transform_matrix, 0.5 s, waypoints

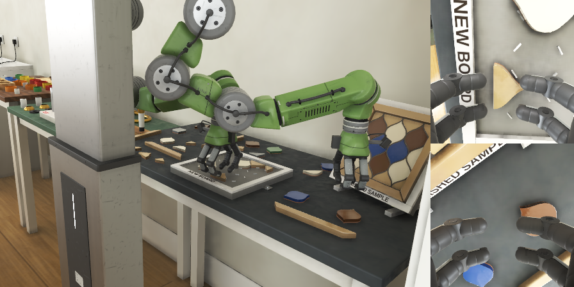R 366 -433 60, 0 0 -100, -70 -72 0, 28, tips 18 -22 131, 18 22 131, -18 22 131, -18 -22 131. L 220 -108 34, 0 0 -100, 100 5 0, 32, tips 18 24 131, 18 -23 131, -18 -23 131, -18 23 131. Base. Camera -559 -920 463, 65 70 -29, 74 -68 3
right matrix: 0.716 -0.698 0.003 0.366 -0.698 -0.716 0.002 -0.433 0.001 -0.003 -1.000 0.060; gripper: 0.028; thumb: 0.018 -0.022 0.131; index: 0.018 0.022 0.131; middle: -0.018 0.022 0.131; ring: -0.018 -0.022 0.131
left matrix: -0.052 0.999 0.001 0.220 0.999 0.052 0.001 -0.108 0.001 0.001 -1.000 0.034; gripper: 0.032; thumb: 0.018 0.024 0.131; index: 0.018 -0.023 0.131; middle: -0.018 -0.023 0.131; ring: -0.018 0.023 0.131
base: 0.000 0.000 0.000

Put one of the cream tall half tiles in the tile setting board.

right matrix: 0.717 -0.697 0.003 0.401 -0.697 -0.717 0.002 -0.361 0.001 -0.003 -1.000 0.060
left matrix: -0.006 1.000 -0.001 0.264 1.000 0.006 -0.002 -0.048 -0.002 -0.001 -1.000 0.060; gripper: 0.047; thumb: 0.018 0.032 0.131; index: 0.018 -0.030 0.131; middle: -0.018 -0.031 0.131; ring: -0.018 0.032 0.130
